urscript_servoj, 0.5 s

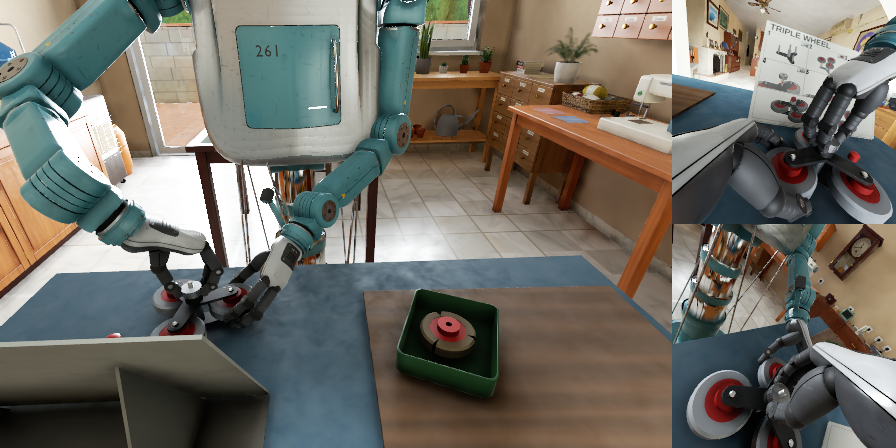R joints 48 40 -65 78 96 -67 -81, 421 -187 73, 0 -1 -100, -22 97 -1, 22, tips 15 29 124, 24 66 125, 7 66 126. L joints 9 -2 -45 72 -8 -15 80, 405 -128 27, 9 -82 -57, -99 -12 1, 72, tips 15 -5 124, 24 -91 126, 6 -92 125. Torso joints 414. Base. Camera 904 -17 437, -87 12 -48, 14 99 -1
servoj([0.8378, 0.6966, -1.1327, 1.3605, 1.6705, -1.1720, -1.4096]) # right
rq_move(195) # right
set_thumb([0.015, 0.029, 0.124]) # right
set_index([0.024, 0.066, 0.125]) # right
set_middle([0.007, 0.066, 0.126]) # right
servoj([0.1597, -0.0291, -0.7849, 1.2575, -0.1431, -0.2675, 1.4013]) # left
rq_move(65) # left
set_thumb([0.015, -0.005, 0.124]) # left
set_index([0.024, -0.091, 0.126]) # left
set_middle([0.006, -0.092, 0.125]) # left
set_torso([0.414])
set_base([0.000, 0.000, 0.0000])

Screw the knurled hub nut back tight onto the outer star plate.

servoj([0.5353, 0.8522, -0.9757, 1.7913, 0.9278, -0.7739, -0.0870]) # right
rq_move(236) # right
set_thumb([0.016, 0.043, 0.120]) # right
set_index([0.023, 0.059, 0.123]) # right
set_middle([0.006, 0.056, 0.122]) # right
servoj([0.1590, -0.0301, -0.7836, 1.2521, -0.1445, -0.2634, 1.4016]) # left
rq_move(105) # left
set_thumb([0.017, -0.035, 0.120]) # left
set_index([0.023, -0.077, 0.126]) # left
set_middle([0.006, -0.077, 0.124]) # left
set_torso([0.415])
